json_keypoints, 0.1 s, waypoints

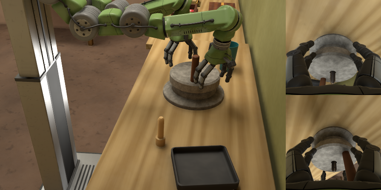R 647 -186 1059, -8 13 -99, -87 -50 1, 101, tips 18 -59 147, 18 59 147, -18 59 147, -18 -59 147. L 532 16 1041, 5 -10 -99, 87 49 0, 101, tips 18 59 146, 18 -58 147, -18 -58 147, -18 58 147. Base. Camera 482 -1227 1646, -8 84 -54, 100 9 -1
{"right": {"points": [656.1, -200.9, 1177.3, 699.4, -155.7, 1058.2, 594.0, -216.0, 1059.0], "thumb": [18.4, -58.8, 146.7], "index": [18.4, 58.6, 147.0], "middle": [-18.4, 58.6, 147.0], "ring": [-18.4, -58.6, 147.0]}, "left": {"points": [525.5, 27.7, 1160.0, 584.4, 45.5, 1040.4, 478.8, -14.1, 1041.0], "thumb": [18.4, 58.8, 146.4], "index": [18.4, -58.5, 147.0], "middle": [-18.4, -58.5, 147.0], "ring": [-18.4, 58.4, 147.0]}, "base": [0.0, 0.0, 0.000]}

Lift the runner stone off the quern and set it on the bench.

{"right": {"points": [656.6, -200.8, 1161.7, 699.4, -155.1, 1042.6, 594.2, -216.2, 1043.5], "thumb": [18.4, -58.4, 146.9], "index": [18.4, 58.9, 147.0], "middle": [-18.4, 58.9, 147.0], "ring": [-18.4, -58.9, 147.0]}, "left": {"points": [524.4, 27.6, 1150.7, 583.1, 47.1, 1031.4, 479.0, -14.1, 1031.3], "thumb": [18.4, 58.9, 146.2], "index": [18.4, -58.8, 146.9], "middle": [-18.4, -58.8, 146.9], "ring": [-18.4, 58.7, 147.0]}, "base": [-0.2, -0.2, 0.000]}
